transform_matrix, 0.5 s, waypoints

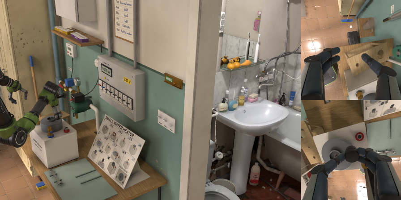R 551 22 320, 20 10 -97, -28 -95 -15, 26, tips 0 -21 144, 12 23 146, -12 22 146. L 536 442 297, 31 15 -94, 88 -43 22, 52, tips 0 35 146, 12 -34 147, -12 -34 146. Base. Camera -408 -1610 1207, 68 62 -40, 67 -74 1
right matrix: 0.937 -0.284 0.205 0.551 -0.308 -0.947 0.095 0.022 0.167 -0.152 -0.974 0.320; gripper: 0.026; thumb: 0.000 -0.021 0.144; index: 0.012 0.023 0.146; middle: -0.012 0.022 0.146
left matrix: 0.371 0.876 0.308 0.536 0.891 -0.430 0.149 0.442 0.263 0.219 -0.940 0.297; gripper: 0.052; thumb: 0.000 0.035 0.146; index: 0.012 -0.034 0.147; middle: -0.012 -0.034 0.146
base: 0.000 0.000 0.000

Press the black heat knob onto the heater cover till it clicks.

right matrix: 0.991 -0.131 0.011 0.530 -0.131 -0.991 0.007 0.098 0.010 -0.008 -1.000 0.317; gripper: 0.012; thumb: 0.000 -0.002 0.137; index: 0.012 0.007 0.141; middle: -0.012 0.006 0.141
left matrix: 0.371 0.876 0.309 0.536 0.890 -0.430 0.149 0.443 0.263 0.219 -0.939 0.297
